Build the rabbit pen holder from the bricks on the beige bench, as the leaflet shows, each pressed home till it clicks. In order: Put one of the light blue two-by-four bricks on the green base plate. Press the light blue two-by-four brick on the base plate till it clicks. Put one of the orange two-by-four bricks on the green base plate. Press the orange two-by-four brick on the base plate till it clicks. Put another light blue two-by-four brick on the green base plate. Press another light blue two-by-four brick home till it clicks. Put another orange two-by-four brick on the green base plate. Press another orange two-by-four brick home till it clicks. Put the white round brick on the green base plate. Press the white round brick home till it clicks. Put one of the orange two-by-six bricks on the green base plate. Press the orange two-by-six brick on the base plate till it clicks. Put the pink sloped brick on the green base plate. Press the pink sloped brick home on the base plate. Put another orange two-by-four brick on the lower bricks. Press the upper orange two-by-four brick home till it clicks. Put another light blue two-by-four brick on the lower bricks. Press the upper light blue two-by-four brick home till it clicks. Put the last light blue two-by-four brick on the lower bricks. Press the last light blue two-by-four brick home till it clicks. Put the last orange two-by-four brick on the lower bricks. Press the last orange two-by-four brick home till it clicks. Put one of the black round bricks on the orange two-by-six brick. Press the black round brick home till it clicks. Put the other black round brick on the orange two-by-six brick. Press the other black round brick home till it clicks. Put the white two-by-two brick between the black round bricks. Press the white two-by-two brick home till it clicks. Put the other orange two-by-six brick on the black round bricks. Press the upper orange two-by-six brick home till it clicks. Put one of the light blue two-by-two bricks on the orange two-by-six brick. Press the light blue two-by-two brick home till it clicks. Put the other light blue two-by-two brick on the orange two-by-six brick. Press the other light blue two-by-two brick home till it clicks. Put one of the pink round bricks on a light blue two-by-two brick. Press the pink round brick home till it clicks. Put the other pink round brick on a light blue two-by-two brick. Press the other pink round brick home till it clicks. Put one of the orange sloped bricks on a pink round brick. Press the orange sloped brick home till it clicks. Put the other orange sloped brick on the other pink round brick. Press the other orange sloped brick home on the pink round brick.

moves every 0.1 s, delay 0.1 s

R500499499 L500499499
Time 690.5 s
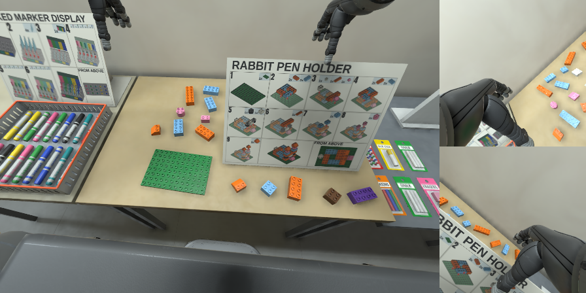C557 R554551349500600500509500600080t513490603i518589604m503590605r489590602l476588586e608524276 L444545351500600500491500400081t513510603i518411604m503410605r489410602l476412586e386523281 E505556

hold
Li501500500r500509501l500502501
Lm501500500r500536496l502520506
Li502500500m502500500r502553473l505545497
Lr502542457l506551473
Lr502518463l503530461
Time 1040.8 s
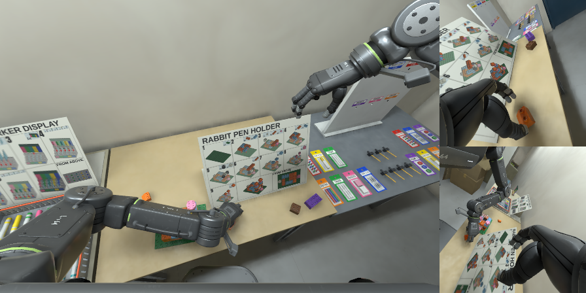C552 R552570330500600500400500507051t513508605i520571605m506571605r492534555l482533550e617546273 L509664296500600500436500423052t513493604i520429605m505429605r492466555l482468550e419604285 E500552

L494515497t500491500i500508500m500509500
L496518498t500488500i500512500m500512500
L498516499t500489500i500512500m500512500
L500511499t500496499i500503499m500503499
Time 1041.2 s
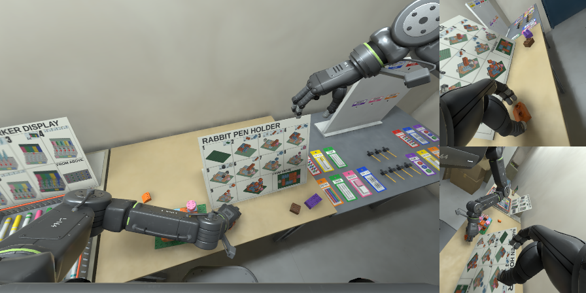C552 R552570330500600500400500507051t513508605i520571605m506571605r492534555l482533550e617546273 L507668295500600501436500423036t513485604i520436605m505437606r492466555l482468550e419606283 E500552

L499506499t502481495i499508498m499509497r500500498l500499499
Lt504465486i498516495m499516493l501500498
Lt506458479i498521493m499520491r500500498l501500498
Lr500500498l501500498
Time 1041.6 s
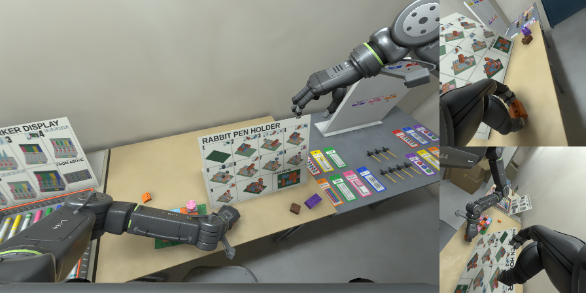C552 R552570330500600500400500507051t513508605i520571605m506571605r492534555l482533550e617546273 L507671295500600501436500423026t513480604i520442605m505441605r492466554l482467549e419607283 E500552

Lt506459478i497522492m499522490r500500498l501500498
Lt505460479r500500498l500500498
Lt504465484i497519494m501519492r500500498l500500498
Lt503468487i499517495m504516494r500500498l500500498
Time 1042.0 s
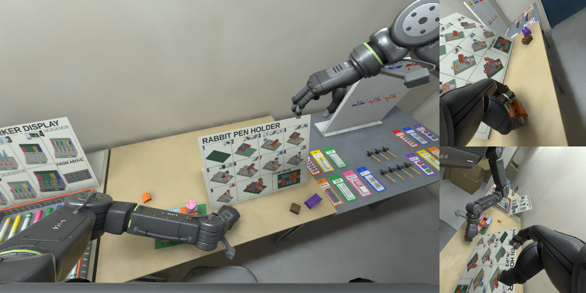C552 R552570330500600500400500507051t513508605i520571605m506571605r492534555l482533550e617546273 L507671295500600501436500423025t513479604i519441605m500442604r492466552l483467546e419607283 E500552

L499493499500503500500t502472489i499515496m504514495r500500498
L500478499500509500500t501475491i499514496m501513495r500500498l500499499e494485513
L500462499500518499500t501477493i499512497m500512496r500499498l500499499e489471523
L499451500500528499500t501480494i499511497m499511496
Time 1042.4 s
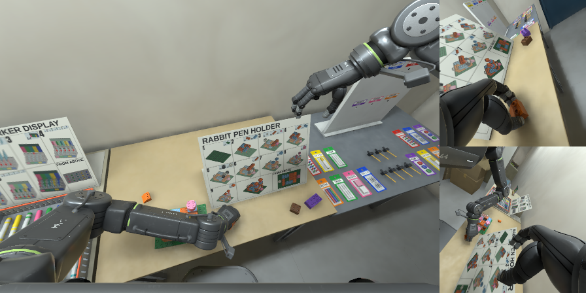C552 R552570330500600500400500507051t513508605i520571605m506571605r492534555l482533550e617546273 L507669295500600501433500425026t513480604i520441605m506442605r492466549l482467544e418605284 E500552

L499448499499535500500t501481495i499510498m500510497l500499499
L499448500499540500500t501482495i499508498m500509497r500499499
L498450499500541500500t501480495i498509498
L497452499500542500500t502478494m499510497e500422537
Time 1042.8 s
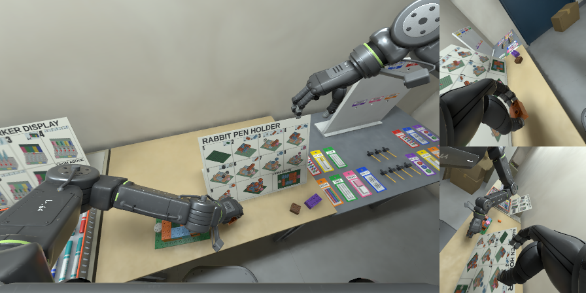C552 R552570330500600500400500507051t513508605i520571605m506571605r492534555l482533550e617546273 L508653295500600501412500453026t512481604i520442605m506442605r492465548l482466543e414590294 E500552

L494453498499542500500t503473490i498513496m499513495e508413534
L491455497499542500500t503472490m499514495e517400530
Re499497501 L485458497499541500500t503473490e522398521
L480463499500538500500t503472490i499514496m499514494e511423508
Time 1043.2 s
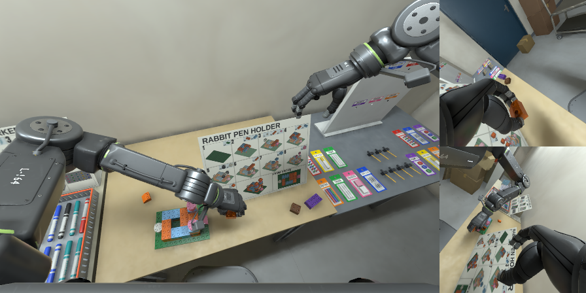C552 R552570330500600500400500507051t513508605i520571605m506571605r492534555l482533550e617546273 L506638294500600501400500500026t512480604i519442605m505441605r492464547l482465543e415564305 E500552

L476469499500536500500t503474491i499513496m500513495r499499499e489465496
L470475495499537499500t502476492i499512497e474499488
Re499501502 L464482491498541499500t502478493i499511497m500511496e469515486
L458490489498543499500t502479493i498510497e473517488
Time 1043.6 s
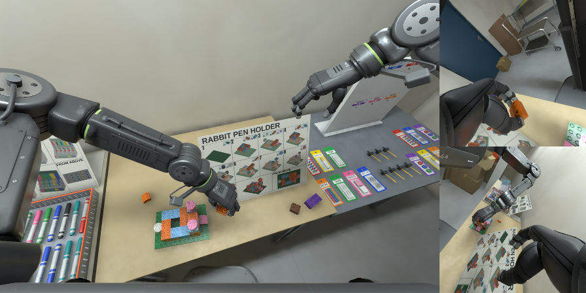C552 R552570330500600500400500507051t513508605i520571605m506571605r492534555l482533550e616546273 L498628294500600502409499541026t512480604i520442605m506442605r491464547l482465543e414547306 E500552

L457498489498543500500t502480494i498509497m499510496
L457507490499542500500t502481495i499509498m499510497
L459517491499542500500t503478493i499510497m499511496
L465529492499542501500t503475492i499512497m499512496e506517503
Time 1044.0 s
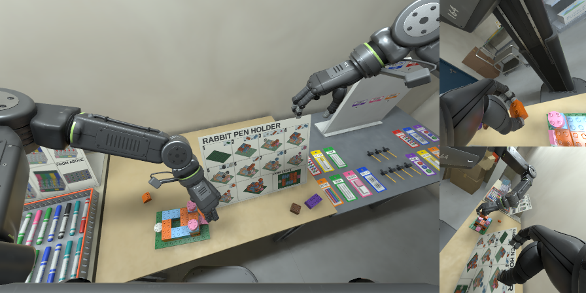C552 R552570330500600500400500507051t513508605i520571605m506571605r492534555l482533550e617547273 L485626291501600501438500578026t512481604i520442605m506442605r491464547l482465543e406552302 E500552

L473537493499538501500e517519508
L484536495500529501500t503471489i498514496m500514494
L492530497500518501500t503472490
L497519498
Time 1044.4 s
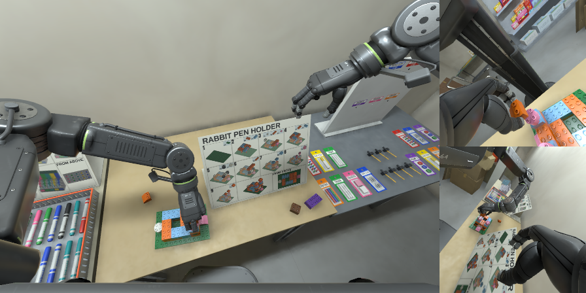C552 R552570330500600500400500507051t513508605i520571605m506571605r492534555l482533550e617547273 L476637289501600499475501597026t513480604i520442605m505442605r491464547l482465543e409558303 E500552

L498511499500504500500t503473490m499513495
Lt503474491i499513497
hold
Lt502476492i499512497m499512496
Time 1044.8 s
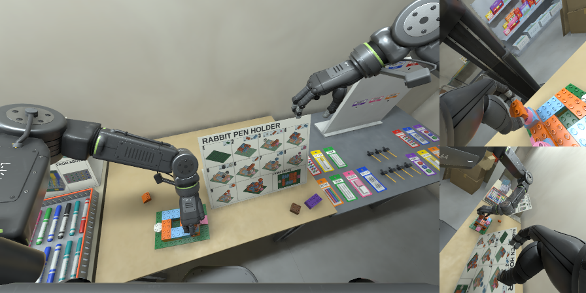C552 R552570330500600500400500507051t513508605i520571605m506571605r492534555l482533550e617547273 L475642289500600499483501599026t513480604i519442605m506442605r491464547l482465543e411561304 E500552

Lt502477493i499511497m499511496
Lt502479493i499510497m500510496
Lt501481494i499509497
L499502498501500501500m500509497
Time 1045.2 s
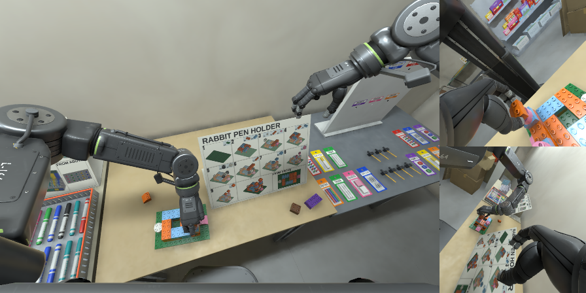C552 R552570330500600500400500507051t513508605i520571605m506571605r492534555l482533550e617547273 L475642289500600499483501599026t513480604i520442605m505442605r491464547l482465543e411561304 E500552

L500504497t502478493i499510497m499510496
L500505497501500501500t503472490i498513497m499514495
L500504498501500501500t504468487i498516496m499516494
L499503499i498516495
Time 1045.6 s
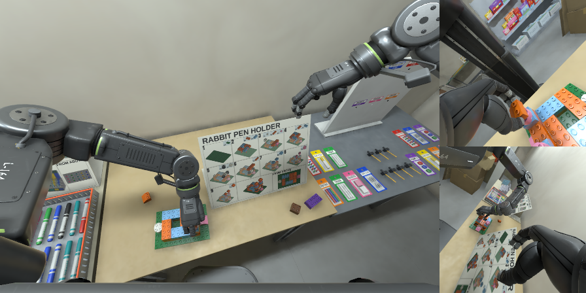C552 R552570330500600500400500507051t513508605i520571605m506571605r492534555l482533550e617547273 L475643289499600500483500599026t512480604i520442605m505442605r491464547l482465543e412562304 E500552

L499504499
L499504499t503471489i498515495
Lt503474491i498513496m499514495
Lt502477493i499511497m499512496
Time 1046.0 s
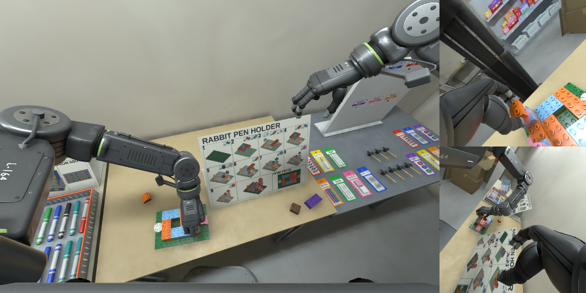C552 R552570330500600500400500507051t513508605i520571605m506571605r492534555l482533550e617547273 L475644289499600500483499599025t512480604i520442605m505442605r491464547l482465543e412562304 E500552

Lt502479494i499510498m500510497
Lt502481495i499509498m500509497
Lt502482495i499508498
hold
Lt502479494i499510498m499510497
L499502499t503470489i499515496m499514495
L499505499t503468487i498516495m499515494
L499507499t503469488i498515495
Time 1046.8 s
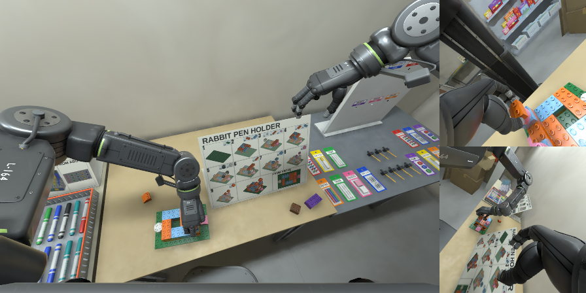C552 R552570330500600500400500507051t513508605i520571605m506571605r492534555l482533550e617547273 L475644289499600500483499599026t512481604i520442605m505442605r491464547l482465543e412562304 E500552

L499509499t503470489
L500510500i499514496m500514495
Lt503471490i499513496
L499508500t502481495i499509498m500509498
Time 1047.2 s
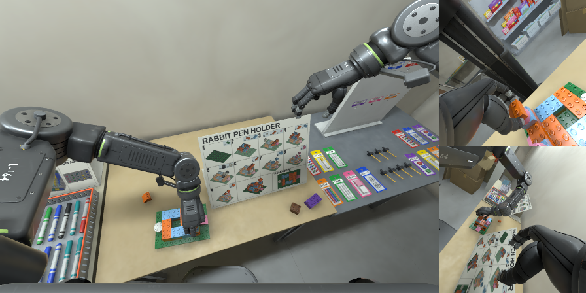C552 R552570330500600500400500507051t513508605i520571605m506571605r492534555l482533550e617547274 L475645289499600501483499599025t512481604i520443605m505443604r491464547l482465543e412563305 E500552

L499504500t500495500i499502500m500502500
L499500500t500501500i499499500m499499500
Lt500501500i500499500m499499500
L499498499t500501500i500499500m500499500
L499496499t500502500i500498500m500498500
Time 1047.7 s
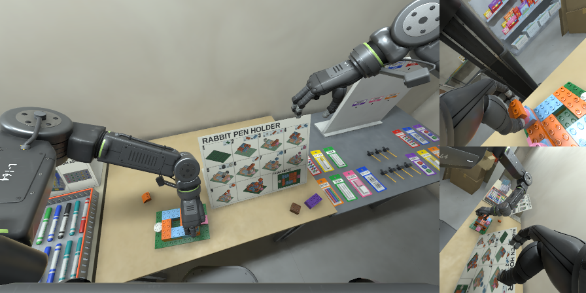C552 R552570330500600500400500507051t513508605i520571605m506571605r492534555l482533550e617547273 L475645289499600500483499599030t512483604i519441605m504441605r491464547l482465543e412563304 E500552

L499492498t500505500i500495500m500495500r500500501l500500501
L499483498t500503500i500495500m500495500r501503503l501502502
L500478502501500500500m501496500r500501504l500501504e497483501
L501480512504500500500t500506500i500492500m501492500r500502504l500501503
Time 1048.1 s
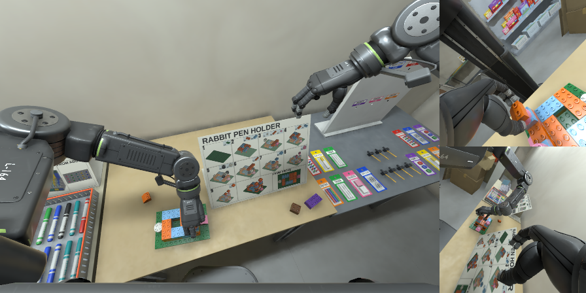C552 R552569330500600500400500507051t513508605i520571605m506571605r492534555l482533550e617547273 L475643288499600501483499599038t512487605i520437605m504437605r491465548l482466544e412562304 E500552

L503486520506500500500r500500505
L503494522507500501500l500500501
L502499518506501501500l501500501
L501503511r500500502l501500501
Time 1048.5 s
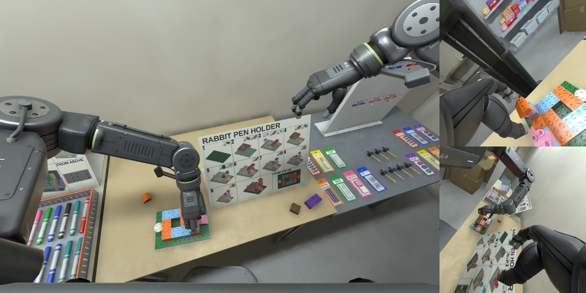C552 R552570330500600500400500507051t513508605i520571605m506571605r492534555l482533550e617547273 L476638294499600506483494598050t512492605i520429605m505429605r492466554l481467547e412557305 E500552

L500506505502500500500l500500501
L500507501l500500501
L499509499l500500501
L499510499l500500501
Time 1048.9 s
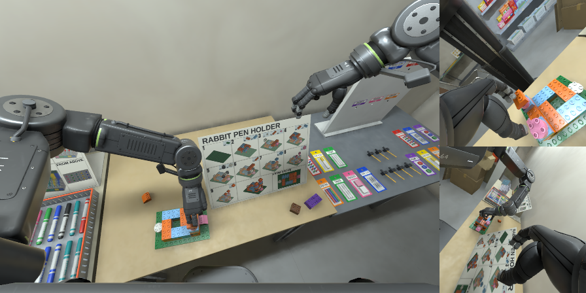C552 R552570330500600500400500507051t513508605i520571605m506571605r492534555l482533550e617547273 L476639297498600509484491598052t512493605i520429605m505429605r492466556l482467548e413558305 E500552

L499511499l500500501
L499512499
L499514500i500499501
hold
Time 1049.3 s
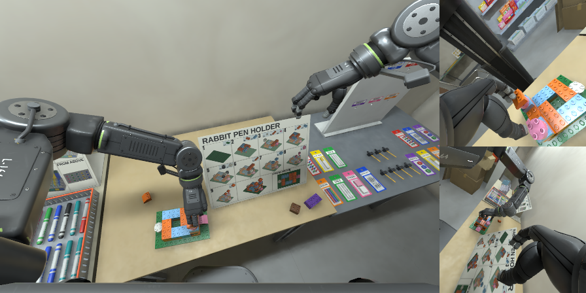C552 R552570330500600500400500507051t513508605i520571605m506571605r492534555l482533550e617547274 L476641297498600508484492598051t512493605i520430604m505429605r492466556l482467549e413559306 E500552

Li500497502
hold
Li500496502
hold
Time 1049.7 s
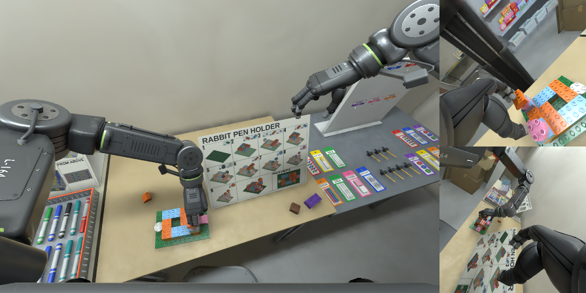C552 R552570330500600500400500507051t513508605i520571605m506571605r492534555l482533550e616547274 L477641297498600506484494598050t512493605i520431604m505429605r492466556l482467549e414560306 E500552

Li499495502
L498509501
L498505501i499494502
L498502501
L499499500i499494501
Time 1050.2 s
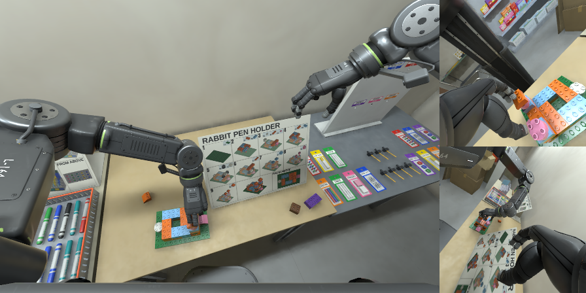C552 R552570330500600500400500507051t513508605i520571605m506571605r492534555l482533550e617547274 L477640297498600506484494598051t512493605i520430606m505429605r492466556l482467549e414559306 E500552

L499497499e501493501
L500494498
L499493498i500499499
L499493499i500503499
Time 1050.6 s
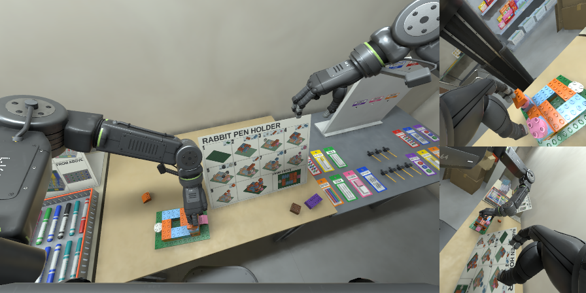C552 R552569330500600500400500507051t513508605i520571605m506571605r492534555l482533550e617546273 L477639297498600509484491598054t512493605i519425607m505429605r492466556l482467549e414558305 E500552

L498498499
L499502499i501503500
L499505499
L499507499
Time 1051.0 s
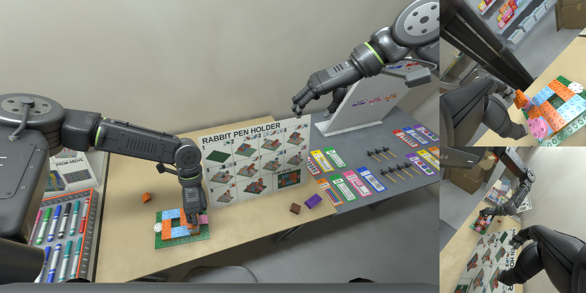C552 R552569330500600500400500507051t513508605i520571605m506571605r492534555l482533550e617547273 L476638297498600509484491598052t512493605i520428606m505429605r492466556l482467549e413557305 E500552

L499509499
L499511499
L499512499
L499513500i499500500
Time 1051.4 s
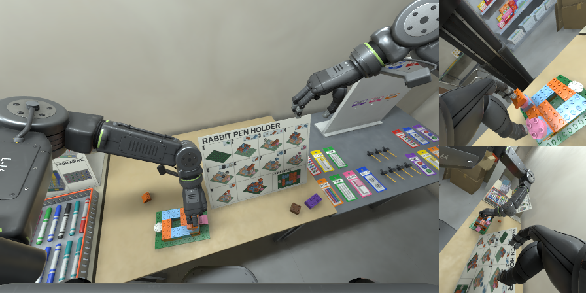C552 R552569330500600500400500507051t513508605i520571605m506571605r492534555l482533550e617547273 L476641297498600509484491598051t512493605i520429606m505429605r492466556l482467549e413558306 E500552

L499512500i499499500
Li499498500
hold
Li499496501
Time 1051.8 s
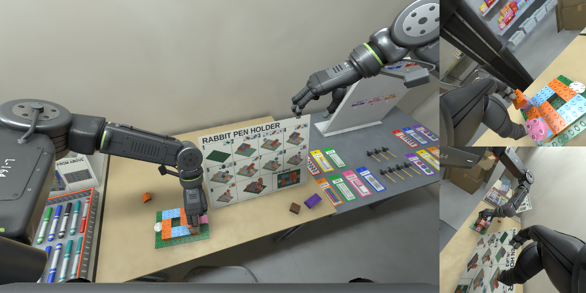C552 R552570330500600500400500507051t513508605i520571605m506571605r492534555l482533550e617547274 L476642297498600507484493598051t512493605i520431604m505429605r492466556l482467549e414560306 E500552

hold
Li499496502
L499508501
L499505501i499495502
L499502500
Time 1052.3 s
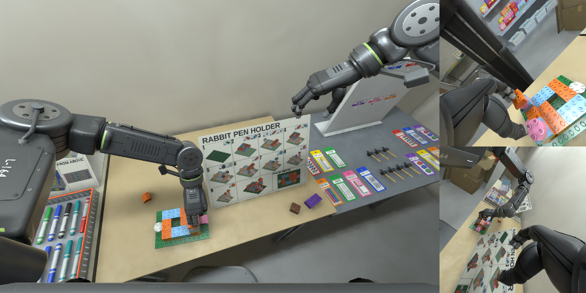C552 R552570330500600500400500507051t513508605i520571605m506571605r492534555l482533550e617547274 L476641297498600506484493598051t512493605i520431605m505429605r492466556l482467549e414560306 E500552

L499500500
L499498499i499495501
L499495499
L500492498i499496500
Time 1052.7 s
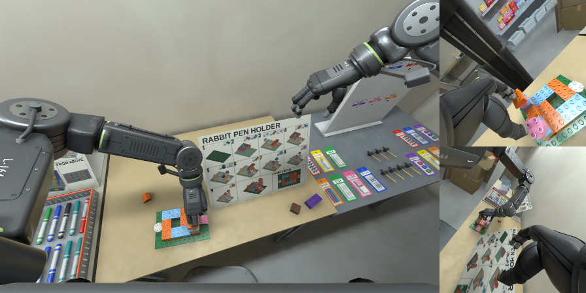C552 R552569330500600500400500507051t513508605i520571605m506571605r492534555l482533550e617547273 L476641297498600508484492598052t512493605i520429606m505429605r492466556l482467549e414559305 E500552

L500486498i500500499
L497482499501496500500i501503499e494487498
L491481503500487499500e482486492
L484484506500475499500
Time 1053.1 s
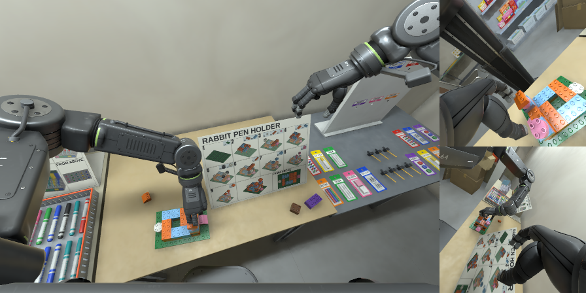C552 R552569330500600500400500507051t513508605i520571605m506571605r492534555l482533550e617547273 L476637297498600509483491598053t512493605i519427606m505429605r492466556l482467549e412557305 E500552

L478493508499466499500i500501500
L474501509499460499500
L473507510499458499500e460500471
L473509510499457499500
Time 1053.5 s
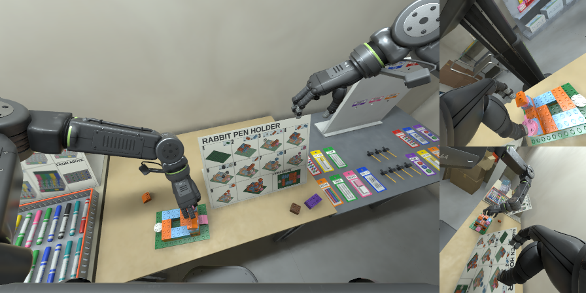C552 R552570330500600500400500507051t513508605i520571605m506571605r492534555l482533550e617547273 L471634300496600508452491587052t512493605i520429605m505429605r492466556l482467549e401554299 E500552

L475510510499457499500
L476510510500457499500
L477510509500457499500
L477511509500457499500e473506467
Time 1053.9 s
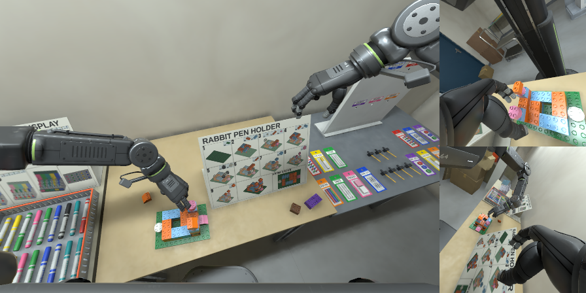C552 R552570330500600500400500507051t513508605i520571605m506571605r492534555l482533550e617547273 L462637303494600504416493554052t512493605i520429605m505429605r492466556l482467549e389555288 E500552

L477511508500457498500e476507467
L478511509500457498500e477509466
L478510508501457499500e480509467
L479510508501457499500
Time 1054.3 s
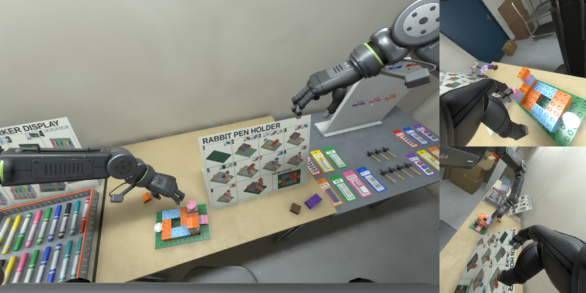C552 R552570330500600500400500507051t513508605i520571605m506571605r492534555l482533550e617547273 L455641306494600500400494507052t512493605i520429605m505429605r492466556l482467549e381557278 E500552

L479510508501457499500
L479510508501457498500
L479510508501456498500
L478510508501456499500
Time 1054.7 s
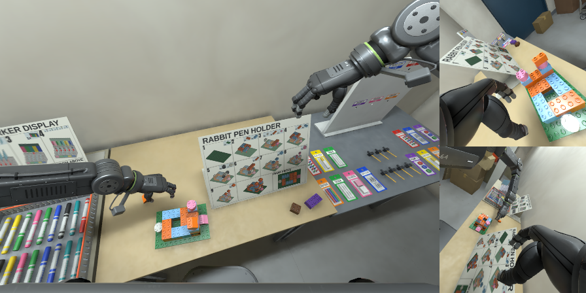C552 R552569330500600500400500507051t513508605i520571605m506571605r492534555l482533550e617547273 L448644309495600498409495459052t512493605i520429605m505429605r492466556l482467549e376560268 E500552

L478510508502456499500
L478510509502456499500
L478510510502456499500
L478511510502456500500
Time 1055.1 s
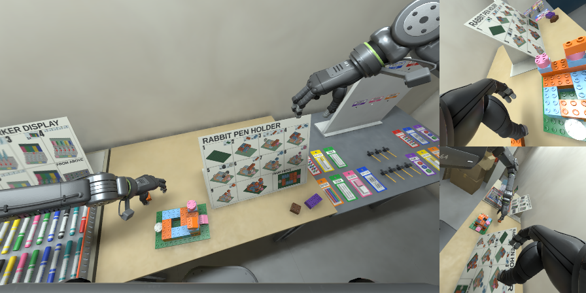C552 R552569330500600500400500507051t513508605i520571605m506571605r492534555l482533550e617547273 L441648312498600497439496421052t512493605i520429605m505429605r492466556l482467549e373565260 E500552

L477512510503456500500
L477513509503456501500
L477514509502456500500e508516509
L477516509502456501500
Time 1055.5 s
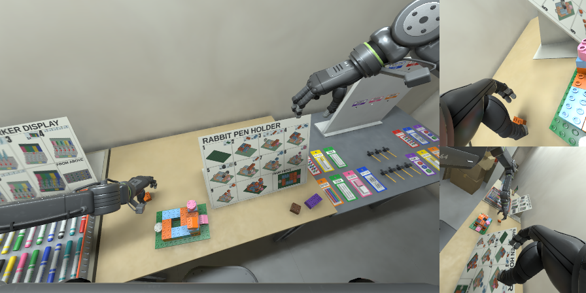C552 R552569330500600500400500507051t513508605i520571605m506571605r492534555l482533550e617547273 L433652316500600498484498401052t512493605i520429605m505429605r492466556l482467549e374570258 E500552

L478519509502456501500
L480522508501459501500
L486524506501468501500
L492522503501478501500
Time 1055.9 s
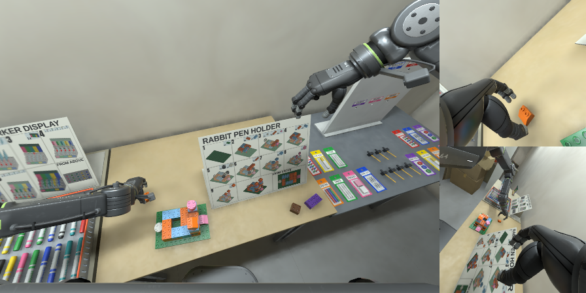C552 R552570330500600500400500507051t513508605i520571605m506571605r492534555l482533550e617547273 L426658319501600500533500405052t512493605i520429605m505429605r492466556l482467549e377576262 E500552

L497515500
hold
hold
hold
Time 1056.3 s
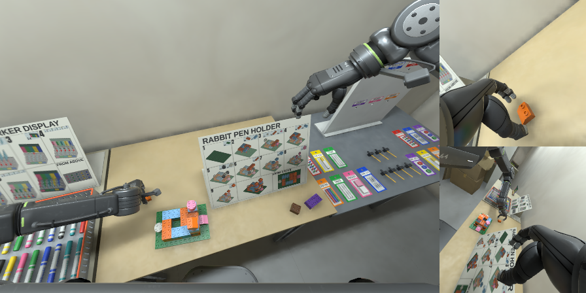C552 R552570330500600500400500507051t513508605i520571605m506571605r492534555l482533550e617547273 L424664320500600501550500413052t512493605i520429605m505429605r492466556l482467549e380581264 E500552

L501505502
L501510505499500501500t500498500i500502500m500502501
L501516504t500492500i500508500m500508501
L500518502t500488500i500512500m500512500e507508507
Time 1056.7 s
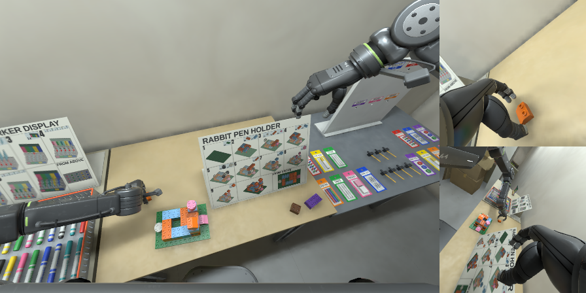C552 R552570330500600500400500507051t513508605i520571605m506571605r492534555l482533550e617547273 L424665321500600500550500413051t512493605i520429605m505429605r492466556l482467549e381582265 E500552

L500516500t500489500i500512500m500512500e506506506
L500511499t500491500i500506500m500506500
L500506499t500501500m500502500
Lt502484496i499508498m500508497r500500499
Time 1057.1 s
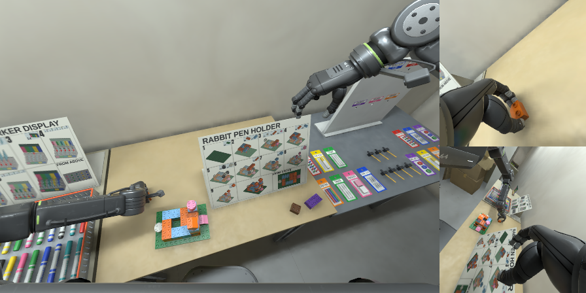C552 R552570330500600500400500507051t513508605i520571605m506571605r492534555l482533550e617547273 L424670321499600500550500413029t512482605i520441606m505441606r492466556l482467549e383584267 E500552

Lt504468488i498517495m499516493r500500497l501500498
Lt505460480i497521492m499520490
Lt505462482
Li498521492m499520491r500500498l500500498
